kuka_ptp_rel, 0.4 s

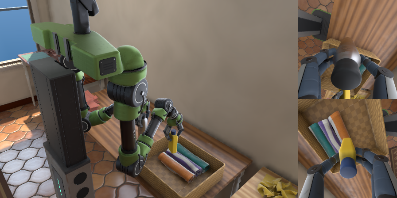R joints -18 -6 129 -23 -89 -149, 443 -150 1052, 0 0 -100, -94 33 0, 29, tips 0 -22 145, 12 24 147, -12 24 146. L joints -38 -6 132 -31 -98 -140, 386 53 1070, 0 0 -100, 97 25 0, 50, tips 0 34 145, 12 -34 146, -12 -32 146. Torso joints 757. Base. Camera -409 -909 1920, 58 66 -48, 76 -65 1

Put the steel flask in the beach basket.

R: PTP_REL {A1 -0.12, A2 0.05, A3 -0.04, A4 -0.09, A5 -0.05, A6 0.07}
R: GRIP(14.1)
L: PTP_REL {A1 0.12, A2 -0.06, A3 0.05, A4 0.08, A5 0.06, A6 -0.05}
L: GRIP(35.1)
SET_base({forward 0.2, left -61.4, turn_left 0.02})
